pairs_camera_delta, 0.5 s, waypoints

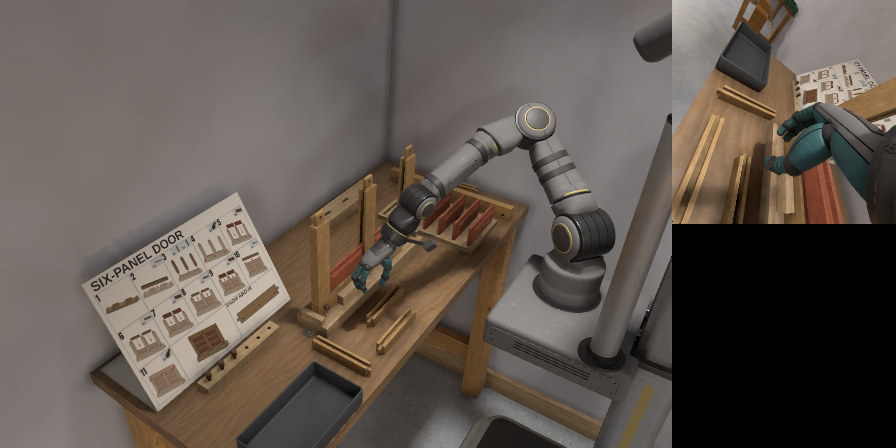R 84 138 1315, -2 83 56, -89 24 -38, 33, tips 13 16 104, 18 62 105, 3 63 106. Base. Camera 979, 0 -83 -56

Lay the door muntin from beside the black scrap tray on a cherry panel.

position x=-72 y=+116 z=-55 rotation rx=+0.1 ry=-23.0 rz=-17.4 grip=-1 thumb thumb_x=+0 thumb_y=+0 thumb_z=+0 index index_x=+0 index_y=+0 index_z=+0 middle middle_x=+0 middle_y=+0 middle_z=+0 | base forward=+0 left=+0 turn_left=+0.0
